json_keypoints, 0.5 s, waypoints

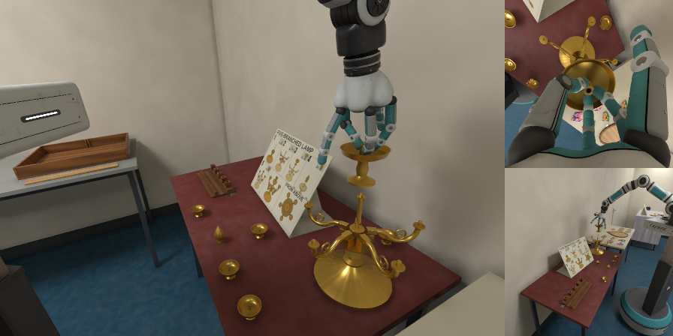R 656 357 373, 18 13 -98, 59 -81 0, 11, tips 0 -13 146, 91 -30 145, 8 10 146, -9 11 146, -91 -29 145. Base. Camera 501 -153 544, -15 91 -40, 99 14 -7
{"arm": {"points": [634.9, 341.3, 489.9, 647.2, 369.3, 372.8, 665.3, 344.3, 372.8], "thumb": [0.0, -13.2, 146.1], "index": [90.5, -29.6, 144.9], "middle": [7.7, 10.5, 145.7], "ring": [-8.9, 10.9, 145.9], "little": [-90.5, -29.5, 144.8]}, "base": [0.0, 0.0, 0.000]}

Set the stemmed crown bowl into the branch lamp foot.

{"arm": {"points": [640.0, 338.3, 471.8, 655.7, 361.9, 354.7, 667.6, 345.4, 354.8], "thumb": [0.0, 11.9, 128.8], "index": [90.3, -29.7, 145.0], "middle": [-5.2, -8.2, 130.2], "ring": [6.8, -6.2, 130.1], "little": [-90.1, -29.5, 144.9]}, "base": [0.1, 0.2, 0.000]}
